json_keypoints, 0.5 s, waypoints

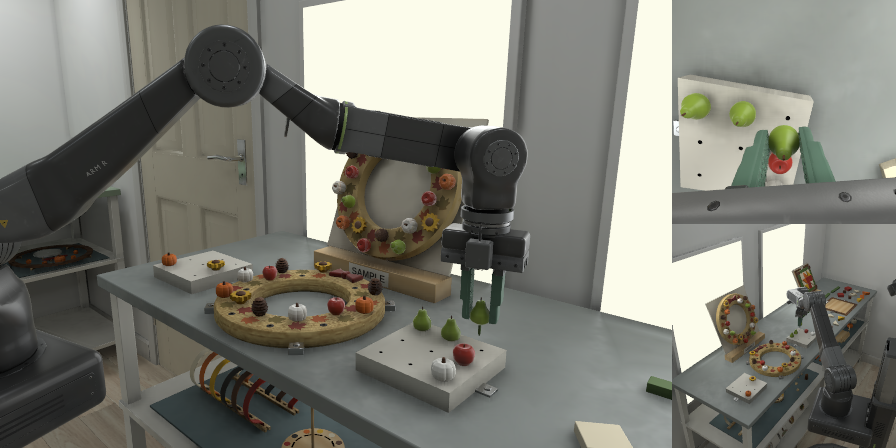R 424 -624 88, 0 0 -100, 2 -100 0, 27. Base. Camera -280 -783 384, 85 48 -23, 49 -87 0
{"arm": {"points": [424.2, -623.7, 208.1, 423.9, -600.3, 88.0, 424.9, -647.5, 88.1]}, "base": [0.0, 0.0, 0.000]}

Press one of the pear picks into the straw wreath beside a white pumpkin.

{"arm": {"points": [397.2, -523.7, 234.3, 397.1, -505.3, 114.2, 397.9, -542.5, 114.3]}, "base": [0.1, 0.4, 0.000]}
